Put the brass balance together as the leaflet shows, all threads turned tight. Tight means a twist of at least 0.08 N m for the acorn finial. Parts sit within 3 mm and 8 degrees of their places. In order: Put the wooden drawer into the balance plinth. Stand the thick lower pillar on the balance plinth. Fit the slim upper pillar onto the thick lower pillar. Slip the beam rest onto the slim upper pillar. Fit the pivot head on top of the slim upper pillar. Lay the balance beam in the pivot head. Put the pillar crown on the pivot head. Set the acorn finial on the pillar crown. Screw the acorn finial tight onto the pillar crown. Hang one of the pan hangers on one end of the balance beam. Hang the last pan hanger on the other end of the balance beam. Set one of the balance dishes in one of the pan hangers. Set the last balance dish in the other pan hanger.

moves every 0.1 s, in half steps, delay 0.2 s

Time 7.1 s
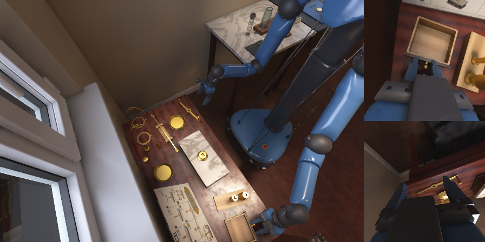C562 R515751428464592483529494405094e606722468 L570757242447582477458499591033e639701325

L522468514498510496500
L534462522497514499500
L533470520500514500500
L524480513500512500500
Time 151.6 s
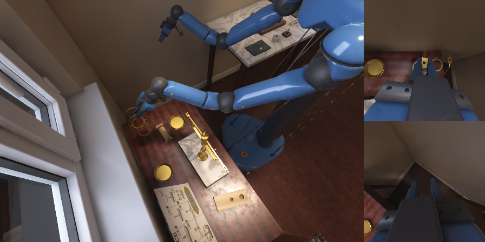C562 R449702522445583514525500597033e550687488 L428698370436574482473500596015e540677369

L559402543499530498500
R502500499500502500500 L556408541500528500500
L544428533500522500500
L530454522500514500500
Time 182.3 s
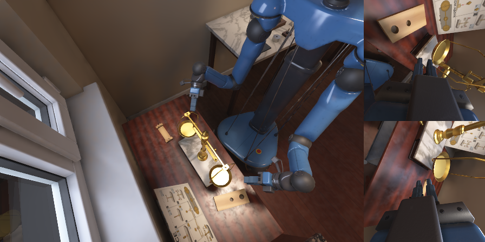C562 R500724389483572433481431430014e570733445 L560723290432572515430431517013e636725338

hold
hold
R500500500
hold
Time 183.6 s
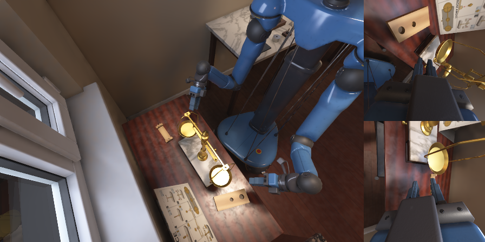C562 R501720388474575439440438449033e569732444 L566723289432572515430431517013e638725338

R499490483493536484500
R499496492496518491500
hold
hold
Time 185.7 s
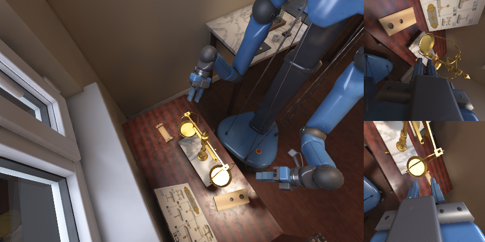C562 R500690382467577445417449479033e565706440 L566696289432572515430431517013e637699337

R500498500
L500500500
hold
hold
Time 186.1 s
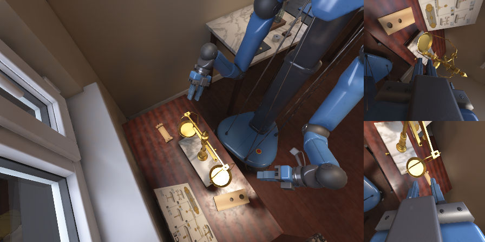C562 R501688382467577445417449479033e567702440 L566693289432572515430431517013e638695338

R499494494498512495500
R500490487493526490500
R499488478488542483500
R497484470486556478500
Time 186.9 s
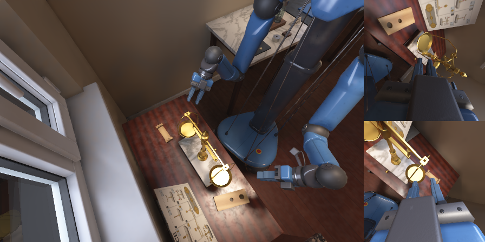C562 R500684375457577452410464523033e564701435 L566693289432572515430431517013e638695338

R496480467472564482500
R497482469472558486500
R498486477478544490500
R500490485486528493500
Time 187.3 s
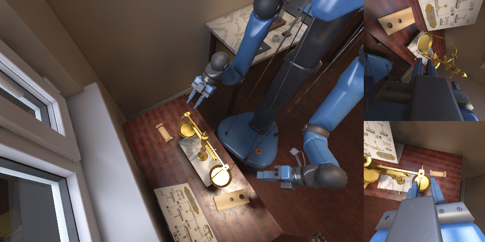C562 R499680368448576460426484566033e562699427 L566693289432572515430431517013e638695338

R500494496492514497500
R500498500
hold
hold
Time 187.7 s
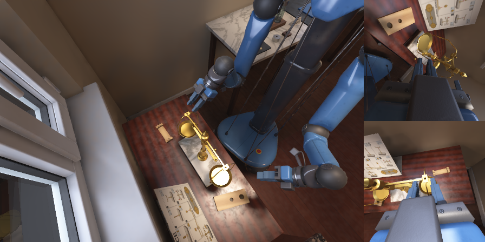C562 R499677364442574466449500586033e562698423 L566693289432572515430431517013e638695338

R491514495
R484530490502500499500
R482534489
R482532490
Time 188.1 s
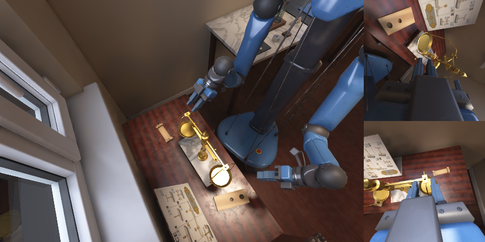C562 R498679363442574465449500586033e562698423 L566693289432572515430431517013e638695338

R486526493
R489518494
R494510496
hold
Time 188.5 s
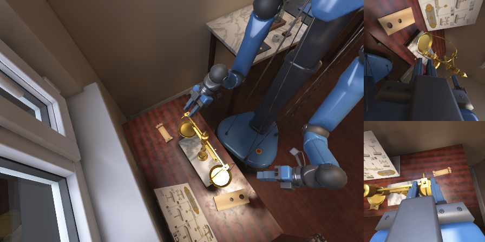C562 R494686361443575466449500586033e563699425 L566693289432572515430431517013e638695338

R501500502
hold
hold
hold
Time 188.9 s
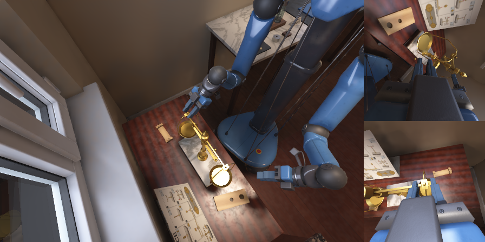C562 R493687361443574466449500586033e563699426 L566693289432572515430431517013e638695338

R500500500500500500479
hold
hold
hold
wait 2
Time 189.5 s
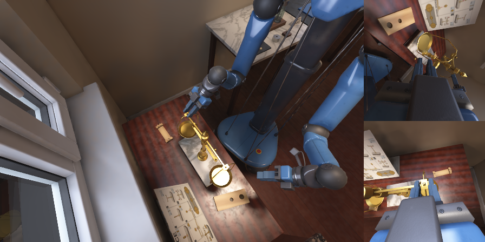C562 R493687361443574466449500586020e563699426 L566693289432572515430431517013e638695338

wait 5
R500498500
hold
hold
R497500499
hold
hold
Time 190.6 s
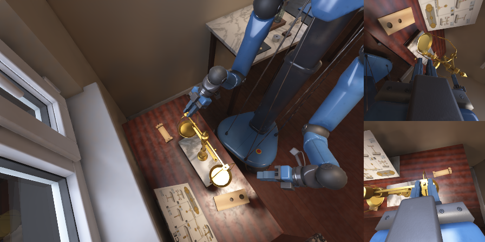C562 R493687361443574466449500586019e563699426 L566693289432572515430431517013e638695338

hold
R501500502500500500512
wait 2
R500498500
hold
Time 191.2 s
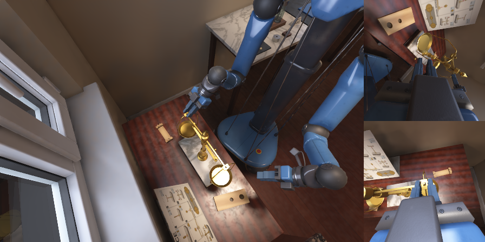C562 R493687361443575466449500586020e563699426 L566693289432572515430431517013e638695338

R508488503
R518472510
R531460519
R546458528
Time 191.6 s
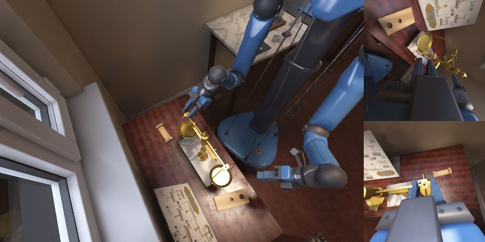C562 R493686361443575466449500586031e563699425 L566693289432572515430431517013e638695338

R551464530
R546474528
R531484519
R512494508
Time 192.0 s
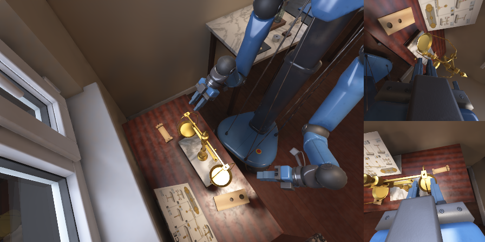C562 R502678366442574466449500586031e564699424 L566693289432572515430431517013e638695338

hold
hold
hold
hold
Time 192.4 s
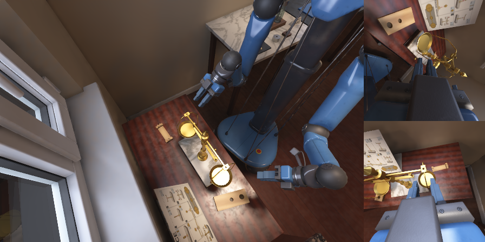C562 R506676368443574466449500586031e565699425 L566693289432572515430431517013e638695338

hold
hold
hold
hold
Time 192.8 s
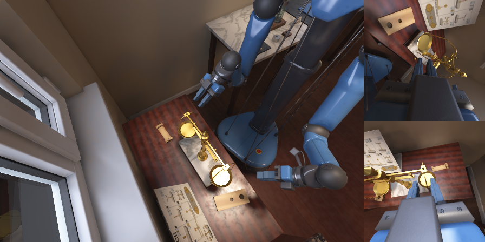C562 R506676368443575466449500586031e565699425 L566693289432572515430431517013e638695338

hold
hold
hold
hold
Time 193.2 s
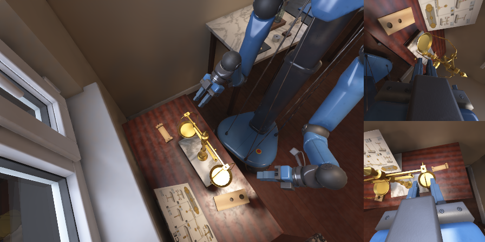C562 R506676368443575466449500586031e565699425 L566693289432572515430431517013e638695338

hold
hold
hold
hold
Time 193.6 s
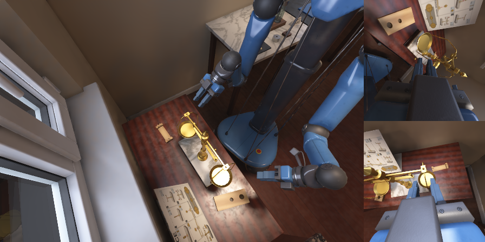C562 R506676368443575466449500586031e565699425 L566693289432572515430431517013e638695338

done
